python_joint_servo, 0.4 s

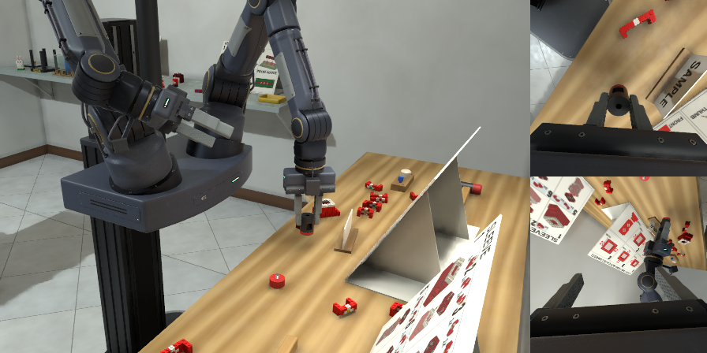R joints 29 -21 -13 140 57 53 31, 326 -240 322, 70 54 -47, -71 57 -41, 110. L joints -44 55 -21 104 0 32 155, 409 4 73, 1 0 -100, 82 57 1, 31. Torso joints 541. Base. Camera 812 -949 575, -44 82 -36, 88 48 1
right.servo_j([0.501, -0.362, -0.221, 2.444, 0.993, 0.924, 0.542])
right.gripper.move(0.110)
left.servo_j([-0.766, 0.963, -0.373, 1.822, -0.004, 0.562, 2.703])
left.gripper.move(0.031)
torso.move(0.541)
base.move(0.000, 0.000, 0.000)

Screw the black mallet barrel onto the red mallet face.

right.servo_j([0.501, -0.362, -0.222, 2.445, 0.993, 0.924, 0.541])
left.servo_j([-0.942, 1.107, -0.384, 1.575, 0.122, 0.727, 2.739])
left.gripper.move(0.000)
